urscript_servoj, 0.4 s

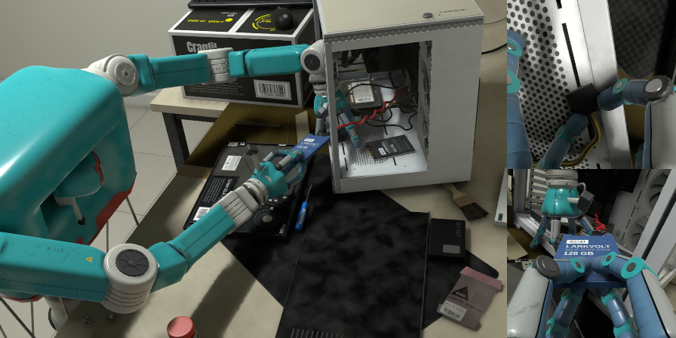R joints 74 -7 -78 58 108 20 76, 470 316 105, 39 92 6, 81 -31 -49, 7, tips 0 -10 122, 10 0 122, 0 10 122, -10 0 122. L joints 32 66 -10 85 74 -89 62, 509 502 34, 21 -15 -97, -60 -80 0, 17, tips 0 16 110, 76 0 121, 0 -14 111, -83 0 119. Torso joints 276. Camera 906 -751 936, -37 72 -59, 92 36 -14
servoj([1.2888, -0.1199, -1.3686, 1.0193, 1.8920, 0.3447, 1.3239]) # right
rq_move(240) # right
set_thumb([0.000, -0.010, 0.122]) # right
set_index([0.010, 0.000, 0.122]) # right
set_middle([0.000, 0.010, 0.122]) # right
set_ring([-0.010, 0.000, 0.122]) # right
servoj([0.5537, 1.1466, -0.1690, 1.4787, 1.2905, -1.5570, 1.0908]) # left
rq_move(221) # left
set_thumb([0.000, 0.016, 0.110]) # left
set_index([0.076, 0.000, 0.121]) # left
set_middle([0.000, -0.014, 0.111]) # left
set_ring([-0.083, 0.000, 0.119]) # left
set_torso([0.276])

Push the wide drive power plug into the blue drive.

servoj([1.2886, -0.1199, -1.3684, 1.0201, 1.8920, 0.3462, 1.3231]) # right
rq_move(255) # right
set_thumb([0.000, 0.006, 0.112]) # right
set_index([-0.023, 0.003, 0.092]) # right
set_middle([0.000, -0.021, 0.095]) # right
set_ring([0.017, 0.003, 0.103]) # right
servoj([0.5498, 1.1514, -0.1645, 1.4870, 1.2933, -1.5601, 1.0958]) # left
rq_move(251) # left
set_thumb([0.000, 0.003, 0.101]) # left
set_index([0.075, 0.000, 0.122]) # left
set_middle([0.000, 0.007, 0.094]) # left
set_ring([-0.085, 0.000, 0.117]) # left
